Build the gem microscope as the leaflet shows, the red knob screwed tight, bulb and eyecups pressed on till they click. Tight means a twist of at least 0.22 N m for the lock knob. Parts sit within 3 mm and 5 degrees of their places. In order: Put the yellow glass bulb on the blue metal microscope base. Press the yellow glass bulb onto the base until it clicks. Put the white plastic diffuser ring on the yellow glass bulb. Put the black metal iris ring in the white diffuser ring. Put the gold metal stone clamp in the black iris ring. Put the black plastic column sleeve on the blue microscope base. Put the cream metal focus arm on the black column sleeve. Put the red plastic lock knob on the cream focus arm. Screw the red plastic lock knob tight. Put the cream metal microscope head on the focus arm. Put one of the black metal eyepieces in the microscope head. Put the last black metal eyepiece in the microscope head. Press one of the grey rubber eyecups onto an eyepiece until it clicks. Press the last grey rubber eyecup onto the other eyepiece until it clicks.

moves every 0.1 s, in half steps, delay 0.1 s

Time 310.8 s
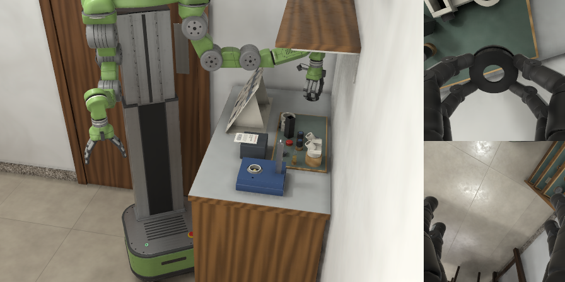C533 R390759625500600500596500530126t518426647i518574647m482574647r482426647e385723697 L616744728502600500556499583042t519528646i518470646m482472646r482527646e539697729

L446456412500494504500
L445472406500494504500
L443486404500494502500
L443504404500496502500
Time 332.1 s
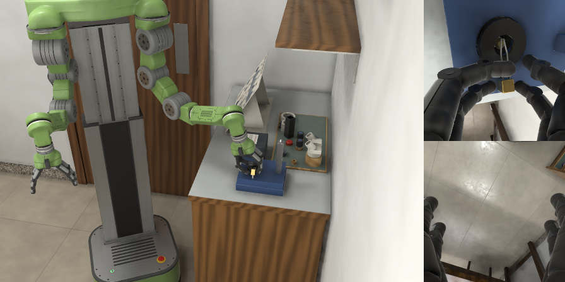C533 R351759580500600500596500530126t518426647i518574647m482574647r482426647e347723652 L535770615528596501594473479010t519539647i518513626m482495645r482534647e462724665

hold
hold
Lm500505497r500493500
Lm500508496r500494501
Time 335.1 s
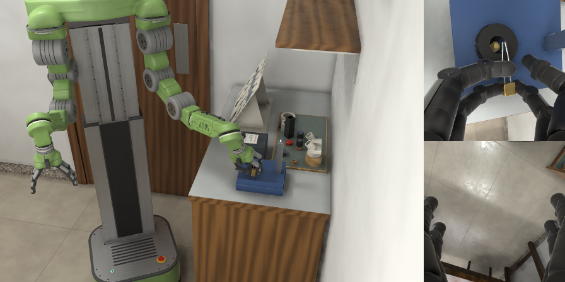C533 R351759580500600500596500530126t518426647i518574647m482574647r482426647e347723652 L535767612534587536592476470010t519539647i518513626m482503640r482530648e466716651

L495504506495506489500
L498506504
L498508502
L500508500
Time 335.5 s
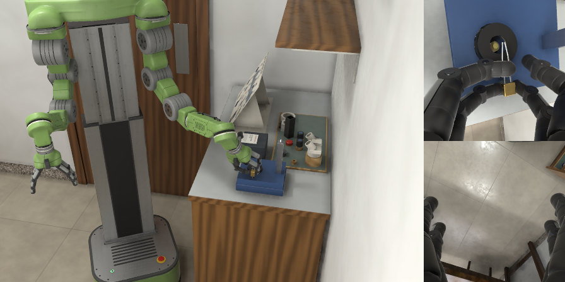C533 R351759580500600500596500530126t518426647i518574647m482574647r482426647e347723652 L534768613541586532589469467010t519539647i518513626m482503640r482530648e463720655

L500508500
L498506502
hold
hold
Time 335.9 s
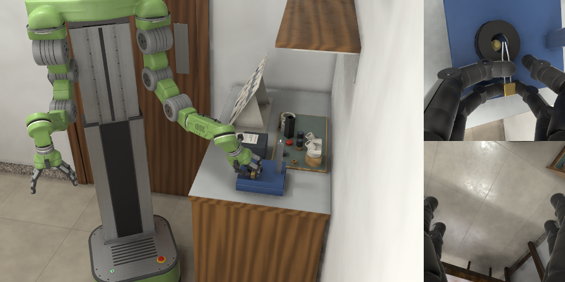C533 R351759580500600500596500530126t518426647i518574647m482574647r482426647e347723652 L534770613541586532589470467010t519539647i518513626m482503640r482530648e463721655

L500498502
hold
hold
hold
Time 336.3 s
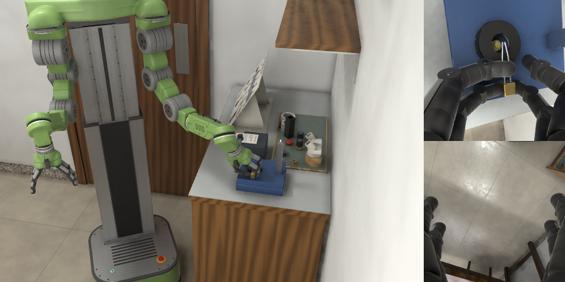C533 R351759580500600500596500530126t518426647i518574647m482574647r482426647e347723652 L534770613541586532589470467010t519539647i518513626m482503640r482530648e463721655

L498498502m500495503r500506500
Lm500493504r500507500
Lm500492504r500507500
Lm500494503r500504500
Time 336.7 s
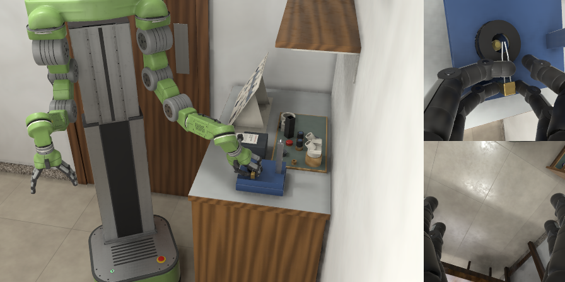C533 R351759580500600500596500530126t518426647i518574647m482574647r482426647e347723652 L534770613541586532589470467010t519539647i518513626m482499643r482535648e463721655

Lm500498502r500499499
Lm500500501
hold
Lm500501500
hold
Lm500500499
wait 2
L500484502t500494500i500464520m500480503r500494499
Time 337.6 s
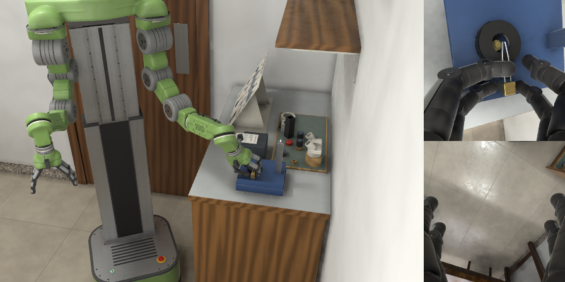C533 R351759580500600500596500530126t518426647i518574647m482574647r482426647e347723652 L534770613541586532589470467010t519539647i518513626m482497644r482535647e463721655

L501468506t500489500m500480503
L515454530496500504500t500488500i500468516r500494500
L531446555495500508500t500489500r500495500
L545450577493500509500t500494500r500495500
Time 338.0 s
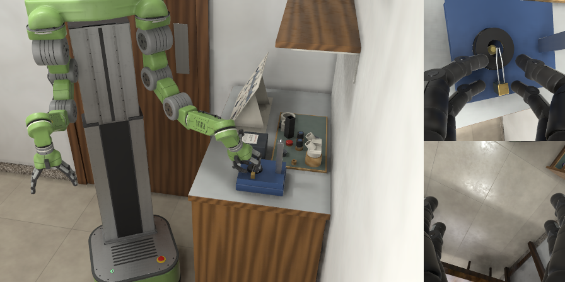C533 R351759580500600500596500530126t518426647i518574647m482574647r482426647e347723652 L536764615540586531590470467033t519530647i518481646m482479646r482530647e463719656

L554458590491500511500t500498499i500501499m500501499r500497499
L557468598491500511500t500499500i500499500m500499500r500497500
L557476600491500513500r500498500
L557480598490500515500
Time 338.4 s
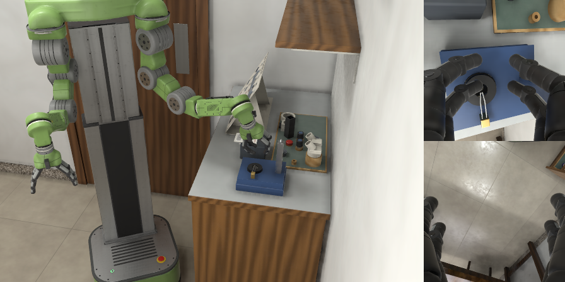C533 R351759580500600500596500530126t518426647i518574647m482574647r482426647e347723652 L547755633533591524592475469030t519524646i518478646m482478646r482525646e467716664

L557484598488500515500
L557490600488500515500
L556492602489500515500
L556494602488500515500
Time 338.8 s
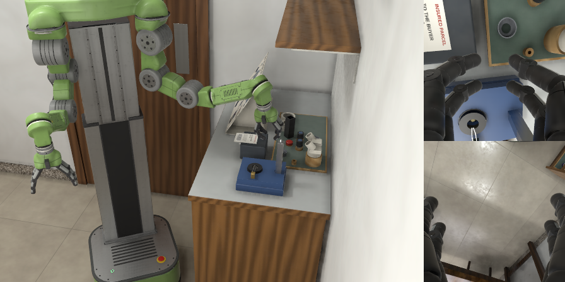C533 R351759580500600500596500530126t518426647i518574647m482574647r482426647e347723652 L560752655521596516594484470031t519524647i518477647m482476646r482524647e477712671

L556496602489500513500
L554500602489500513500
L554502602491500513500
L555504598491500509500
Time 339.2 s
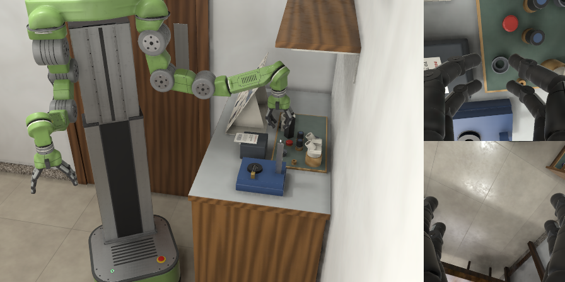C533 R351759580500600500596500530126t518426647i518574647m482574647r482426647e347723652 L572752677509599507596493471031t519524647i518477647m482476646r482524647e491705680

L551506591491500507500
L543506578493500505500
L534504564496500504500
L522504542
